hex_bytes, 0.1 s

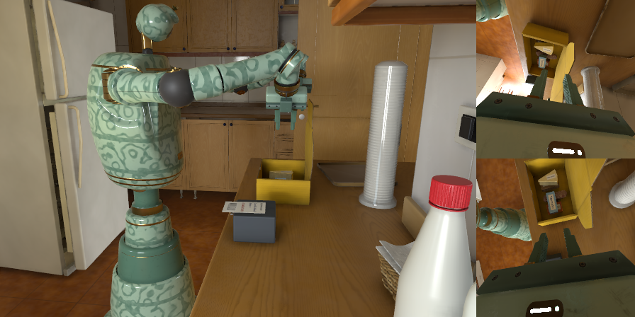R 140 171 1054, 6 88 47, 99 0 -13, 32. L 238 164 1447, -6 88 -47, 99 0 -12, 32. Base. Camera 451, 0 25 97, 100 0 0

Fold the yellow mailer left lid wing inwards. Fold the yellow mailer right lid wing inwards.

81E8F980D8078057F7B5381186E858800800800B5F800800800
